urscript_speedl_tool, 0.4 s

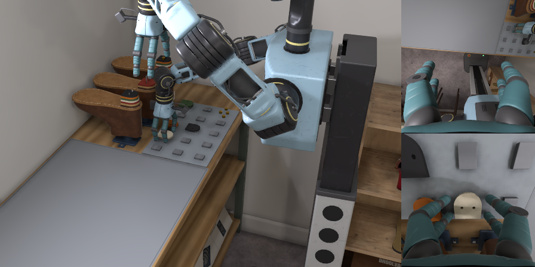R -110 1070 1686, 0 100 0, -33 0 -94, 59, tips 19 -38 131, 19 38 131, -19 38 131, -19 -38 131. L -113 604 1292, 0 100 0, 26 0 97, 112, tips 19 66 131, 19 -66 131, -19 -66 131, -19 66 131. Base. Camera 1088, 1 54 84, 100 -2 0

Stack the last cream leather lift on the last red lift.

speedl(in_tool([0.000, 0.001, -0.003, 0.00, 0.00, 0.00]), a=5) # right
rq_move(143) # right
set_thumb([0.000, 0.012, 0.002]) # right
set_index([0.000, -0.013, 0.000]) # right
set_middle([0.000, -0.012, 0.000]) # right
set_ring([0.000, 0.014, 0.000]) # right
speedl(in_tool([0.000, 0.000, 0.000, 0.00, 0.00, 0.00]), a=5) # left
rq_move(0) # left
set_thumb([0.000, 0.000, 0.000]) # left
set_index([0.000, 0.000, 0.000]) # left
set_middle([0.000, 0.000, 0.000]) # left
set_ring([0.000, 0.000, 0.000]) # left
set_base([0.000, 0.000, 0.000])
